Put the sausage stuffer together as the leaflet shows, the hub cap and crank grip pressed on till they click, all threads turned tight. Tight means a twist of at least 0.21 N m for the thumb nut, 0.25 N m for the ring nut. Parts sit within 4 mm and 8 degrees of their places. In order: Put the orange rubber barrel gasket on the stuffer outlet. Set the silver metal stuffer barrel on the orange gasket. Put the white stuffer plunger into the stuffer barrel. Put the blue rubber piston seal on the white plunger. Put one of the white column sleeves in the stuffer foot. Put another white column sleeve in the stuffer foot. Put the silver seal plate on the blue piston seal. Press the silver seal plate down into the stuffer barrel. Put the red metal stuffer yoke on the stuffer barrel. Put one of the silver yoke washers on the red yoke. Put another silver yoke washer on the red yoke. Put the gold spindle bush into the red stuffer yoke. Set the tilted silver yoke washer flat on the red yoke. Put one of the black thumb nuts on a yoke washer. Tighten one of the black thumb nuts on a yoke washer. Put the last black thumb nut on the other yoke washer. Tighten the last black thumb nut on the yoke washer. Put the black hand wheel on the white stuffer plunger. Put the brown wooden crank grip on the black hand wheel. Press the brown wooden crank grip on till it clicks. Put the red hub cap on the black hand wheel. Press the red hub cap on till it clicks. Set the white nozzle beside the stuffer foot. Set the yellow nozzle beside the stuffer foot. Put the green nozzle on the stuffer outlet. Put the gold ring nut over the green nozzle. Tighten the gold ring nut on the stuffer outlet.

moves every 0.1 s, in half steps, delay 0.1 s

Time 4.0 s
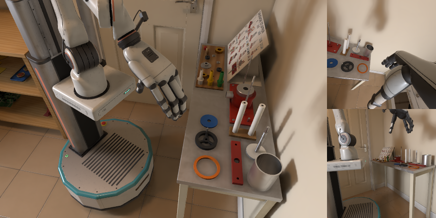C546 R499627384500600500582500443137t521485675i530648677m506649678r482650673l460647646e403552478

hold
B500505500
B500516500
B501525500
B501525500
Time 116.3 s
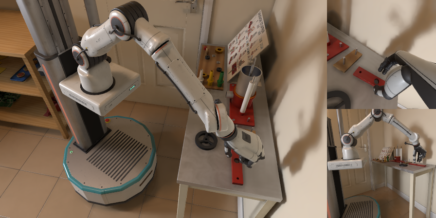C546 R578702379502599510598499482053t522529676i533604678m509604678r486557593l470555585e474584428

R497536500
R498530499
R498518499
hold
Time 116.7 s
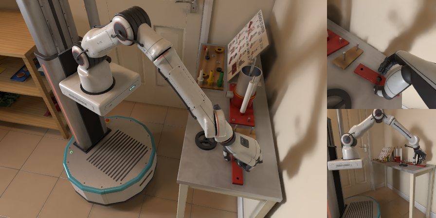C546 R578709379502599510598500482053t522529676i533604678m509604678r486557593l470555585e476588427

hold
Rt500502501i500499501m500497500
R499498502t500505501i500496501m500495500
Rt500505500m500495500
Rt500506500i500493500m500495500
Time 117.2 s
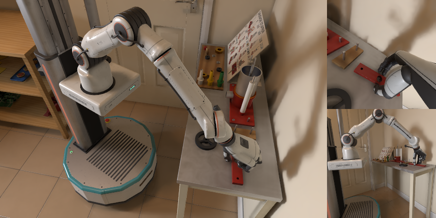C546 R578709379502599510598499482047t522533677i533601679m509600678r486557593l470555585e476588427

Rt500505500i500493500m500495500
Rt500505500i500493500m500495500
Rt500499500i500493500m500495500
Rt500505499i500496499m500498499
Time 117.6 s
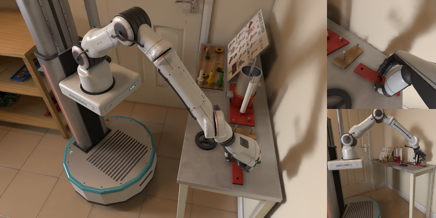C546 R578709379502599510598499482037t522536677i534594679m509595678r486557593l470555585e476588427

Rt501516496i499493497m500495497r500500497l501501497
Rt502526493i499490496m500492496r500500496l501501496
Rt502527492i498488496m500490496r500500496
Ri498487497r500500496l501501496
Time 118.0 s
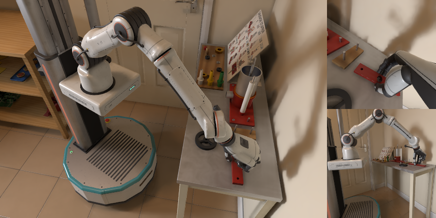C546 R578709379502599510598500482035t522538676i534593678m509594677r486557590l470556581e476588427

R497494500t502525493m499489496r500500496
R497484500r500501496l500501497
R500472500r500501496l500501497
R500466500
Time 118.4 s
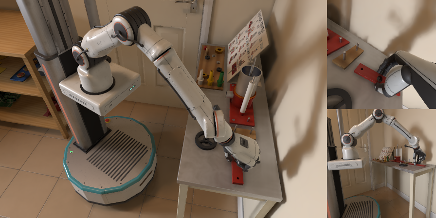C546 R578707379502599510598499482034t521538676i534593678m509594677r486558585l470557577e476586427

R497468500r499501496l500501497
R497478500
Rt503525493r499501497l500501497
hold
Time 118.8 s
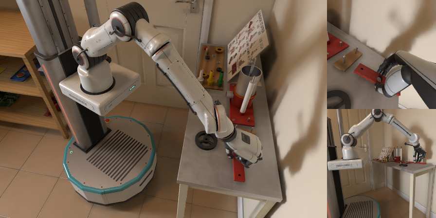C546 R578702379502599510598499482034t521538676i534593678m509594677r486559581l469559574e474584428

Ri498486496r500502499
R499490502
R499458502
R500422503
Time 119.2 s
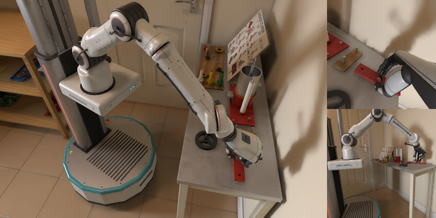C546 R578701379502599510598500482034t521538676i533593678m509594677r486560580l469559572e474583429

R501398506
R502392514
R504392521
R506392528
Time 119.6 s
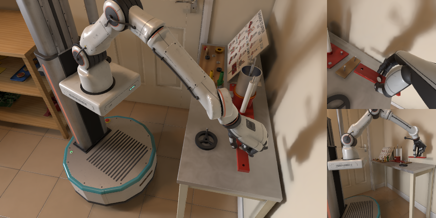C546 R578683380503599510598499482034t522538676i533593678m509594677r486560580l469559572e469576433

R509398537
R512404550502502501500
R515414565
R519422576500500500500
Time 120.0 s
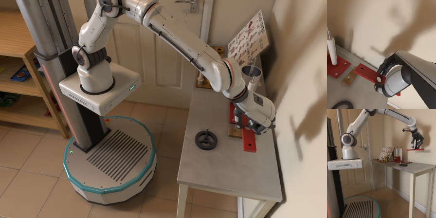C546 R581659390503599510598499481034t522538676i533593678m509594677r486560580l469559572e463567443

R522434581500500500500
R524440585
R526438587501500498500
R525434581501502498500
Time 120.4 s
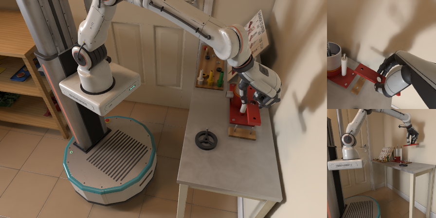C546 R586646408503599510598499481034t522538676i533593678m509594677r486560580l469559572e460563452

R527428579501502498500
R528432581
R529444586501500498500
R527462595501502498500
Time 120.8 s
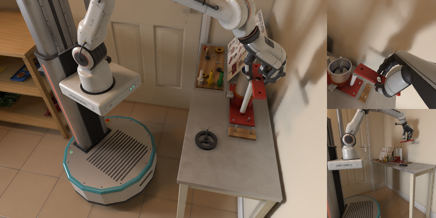C546 R592632426504599510598498479034t522538676i533593678m509594677r486560580l469559572e460561458

R526482599
R525498601501500498500
R525512601
R521520596
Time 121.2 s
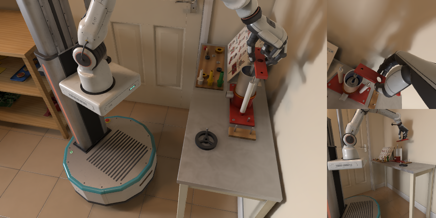C546 R599630448505599511598498478034t522538676i533593678m509594677r486560580l469559572e461561465

R518524588
R513530574
R506536541
R500540513
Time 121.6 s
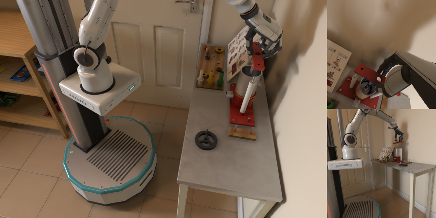C546 R603637466504599511598498479034t522538676i533593678m509594677r486560580l469559572e464562469

R497542498
R497540498
R496524499
hold
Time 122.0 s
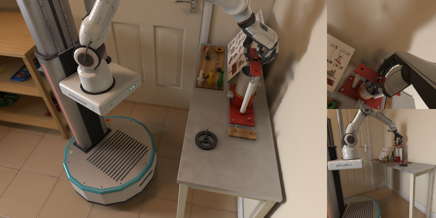C546 R603646466505599511598498479034t522538676i533593678m509594677r486560580l469559572e465563469

hold
R498496499
hold
R497498498
